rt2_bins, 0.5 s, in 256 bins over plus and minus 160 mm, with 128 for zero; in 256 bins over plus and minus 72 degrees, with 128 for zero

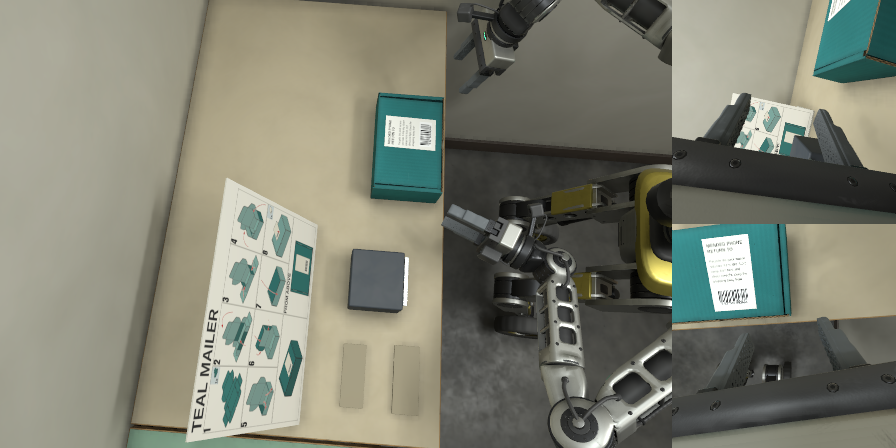R 465 -215 183, 30 7 -95, 22 -97 0, 70. L 452 91 147, 93 -35 -8, -9 -1 -100, 70. Base. Camera 645 382 1011, 3 -27 -96, -99 -16 1

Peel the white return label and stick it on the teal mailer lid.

1 128 128 128 128 128 128 92 128 128 128 128 128 128 93 128 128 128
